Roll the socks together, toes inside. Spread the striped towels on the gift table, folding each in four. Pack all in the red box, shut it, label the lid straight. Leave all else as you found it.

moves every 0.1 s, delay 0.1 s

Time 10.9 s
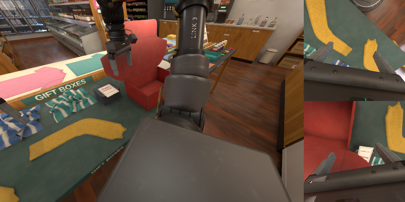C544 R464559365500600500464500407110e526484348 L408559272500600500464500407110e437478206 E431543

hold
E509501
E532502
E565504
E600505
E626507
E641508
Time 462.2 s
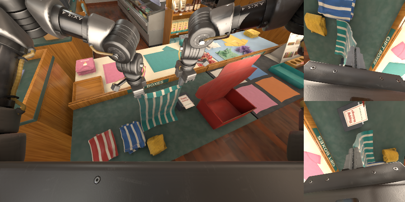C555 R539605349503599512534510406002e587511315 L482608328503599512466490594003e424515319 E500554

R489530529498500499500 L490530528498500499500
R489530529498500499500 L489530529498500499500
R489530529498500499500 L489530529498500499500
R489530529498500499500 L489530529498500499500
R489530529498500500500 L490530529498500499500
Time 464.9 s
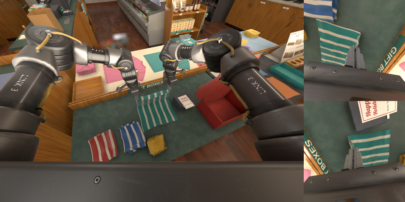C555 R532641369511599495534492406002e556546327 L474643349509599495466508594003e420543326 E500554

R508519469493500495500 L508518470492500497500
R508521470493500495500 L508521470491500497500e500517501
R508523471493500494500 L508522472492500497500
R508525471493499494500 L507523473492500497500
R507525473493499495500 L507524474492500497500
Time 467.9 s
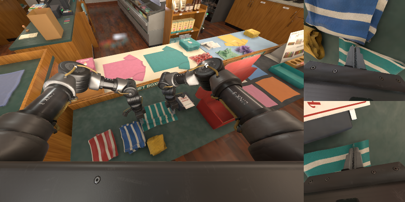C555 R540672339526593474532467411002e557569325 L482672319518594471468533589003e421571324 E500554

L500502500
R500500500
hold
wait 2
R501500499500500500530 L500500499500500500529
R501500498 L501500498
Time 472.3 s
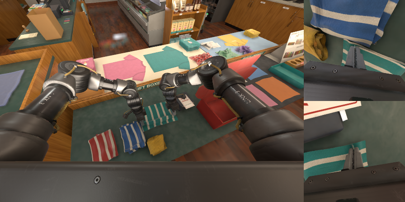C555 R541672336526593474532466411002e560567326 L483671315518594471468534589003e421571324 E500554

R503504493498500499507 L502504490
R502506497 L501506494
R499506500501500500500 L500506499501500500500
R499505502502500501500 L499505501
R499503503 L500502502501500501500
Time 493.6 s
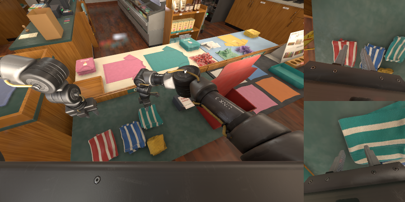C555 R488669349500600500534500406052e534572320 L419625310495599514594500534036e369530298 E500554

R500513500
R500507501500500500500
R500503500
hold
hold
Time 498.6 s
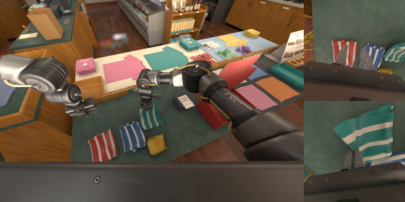C555 R491662340500600500534500406004e543569323 L419625310495599514594500534036e368530298 E500554

R501497499
hold
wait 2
R501492496500501500500
R504484492500502500500e507484504
R508474488500503500500e512473506
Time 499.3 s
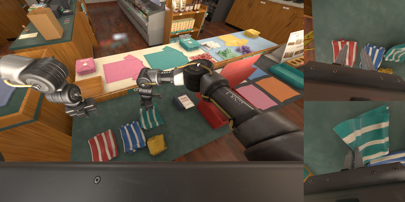C555 R491660339500600500534500406004e544568324 L419625310495599514594500534036e368530297 E500554

R511470485500503500500e514466506
R513467484500504500500e514463506
R515468485499504500500e514461503 Le501500500
R516470486499504500500e516466502
R517472487499505499500e519473502
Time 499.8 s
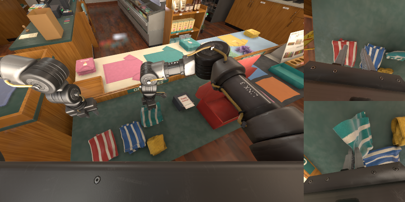C555 R496646333500600501528501404004e551552326 L419625310495599514594500534036e368530298 E500554

R519473489499507500500e519473500
R522474490499510500500e519471498
R525475491500511500500
R527476492500511500500
R530477495499511500500
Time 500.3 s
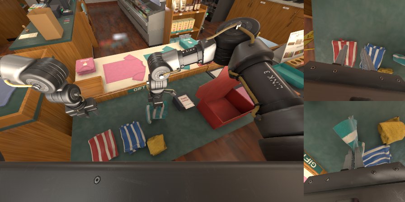C555 R506633327500600500515500401004e561538326 L419625310495599513594500534036e368530297 E500554

R533479496499511499500
R535480498499511499500e530474492
R536481499500511500500e533473490
R530485499500509500500e528480491
R522490499500506500500
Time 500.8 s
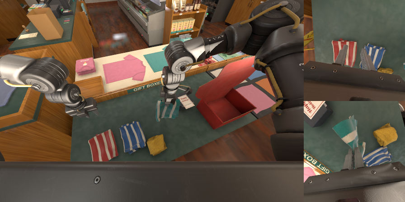C555 R522622326500600500497500400004e577527323 L419625310495599514594500534036e368530297 E500554

R512495500
hold
hold
hold
R499500500500501500500
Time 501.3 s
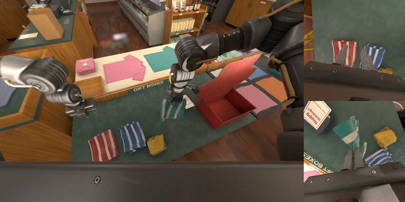C555 R528620325500600500491500400004e583525321 L419625310495599514594500534036e368531298 E500554

R500500500
hold
hold
hold
hold
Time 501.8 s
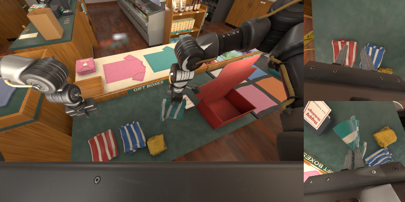C555 R528620325500600500491500400004e583525321 L419625310495599514594500534036e368531298 E500554

hold
hold
hold
hold
hold
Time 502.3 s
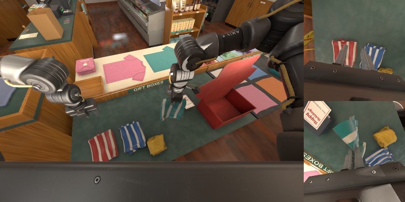C555 R528620325500600500491500400004e583525321 L419625310495599514594500534036e368531298 E500554

hold
hold
hold
hold
R508496499500503500500
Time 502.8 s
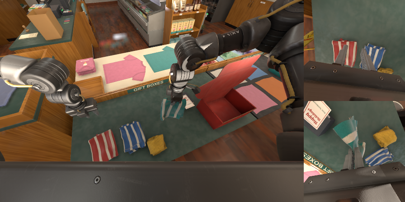C555 R528620325500600500491500400004e583525321 L419625310495599514594500534036e368531298 E500554

R518491498500507500500
R529487497500512500500
R536484497500515500500
R540484498500516500500
R541484499499516500500e538490480
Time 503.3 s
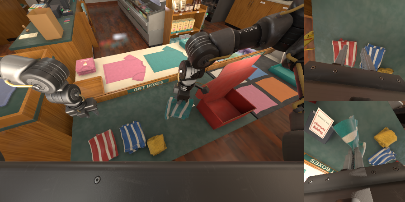C555 R538616325500600500477500403004e594523318 L419625310495599514594500534036e369531298 E500554

R540486500499516500500e537489478
R539488501500516500500e535490477
R540490502500516499500e531489477
R540491503500516499500e529489476
R541493504501516499500e528494477
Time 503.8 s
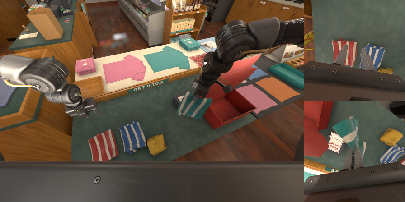C555 R558609325500600500451500413004e612518307 L419625310495599514594500534036e368530298 E500554

R541495505502515499500e529500477
R542495506502514499500e528501477
R542495507503514498500
R542496507503514498500
R542497508503514498500
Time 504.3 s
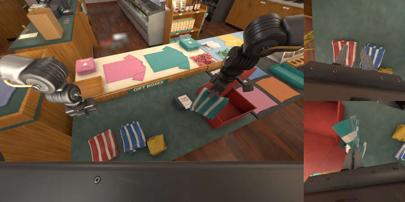C555 R576606327501600502433502426004e626517295 L419625310495599514594500534036e368530297 E500554

R542498509503514498500
R542498511503514498500
R542500513504514498500
R542502515504514498500e512506487
R542507517504514497500
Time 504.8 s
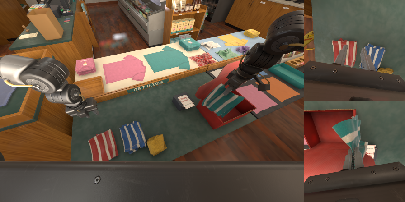C555 R599605333505600507416508446004e636521286 L419625310495599514594500534036e368530298 E500554

R540511518504513497500
R531517515503511498500
R520521511503508499500
R512530507502505499500
R506537505502502500500
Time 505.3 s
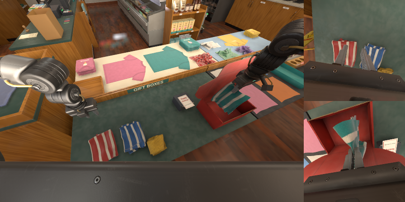C555 R616612340510599511407513465004e640526283 L419625310495599514594500534036e368530297 E500554

R503535504
R501527503
R500515501501500500500
hold
hold
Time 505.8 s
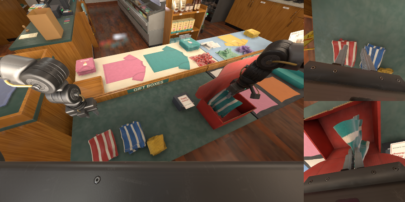C555 R618626342510599512407514467004e640534286 L419625310495599514594500534036e368530297 E500554

hold
hold
hold
hold
hold
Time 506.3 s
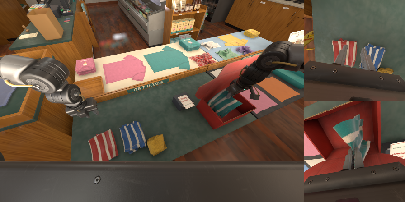C555 R618626342510599513407514467004e640534286 L419625310495599514594500534036e368530298 E500554

hold
hold
hold
hold
hold
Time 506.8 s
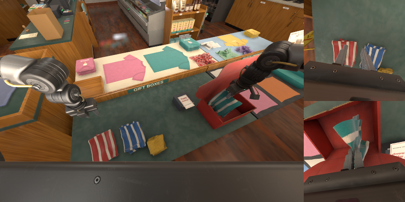C555 R618626342510599513407514467004e640534286 L419625310495599514594500534036e368530298 E500554

R500500500
hold
hold
hold
hold
